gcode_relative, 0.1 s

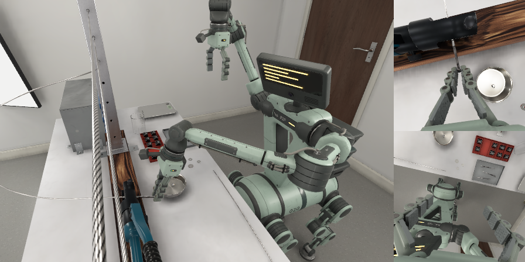R 385 -132 1131, 0 0 -100, 0 -100 0, 116. L 706 118 849, 34 -7 -94, -3 -100 6, 9. Camera 791 662 1410, -32 -79 -52, -93 38 0

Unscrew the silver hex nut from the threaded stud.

T2 G91 G1 X0.3 Y-0.9 Z-0.2 A0.0 B0.0 C0.0 S20.3
